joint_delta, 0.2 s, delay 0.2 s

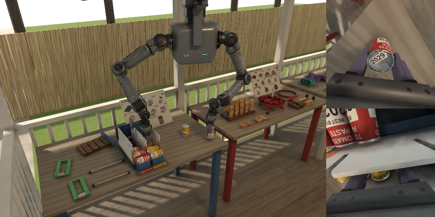R joints 29 64 -77 94 -46 -25 -8, 305 -397 914, 0 0 -100, -92 -40 0, 62. L joints -3 29 -51 103 -45 -67 -21, 212 97 901, 3 -6 -100, 86 -50 5, 54. Torso joints 691. Base. Camera 1746 -396 1872, -89 8 -44, 11 99 -4

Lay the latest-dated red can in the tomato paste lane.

R535599552651402539589512 L535458455564567515492488 B500500500
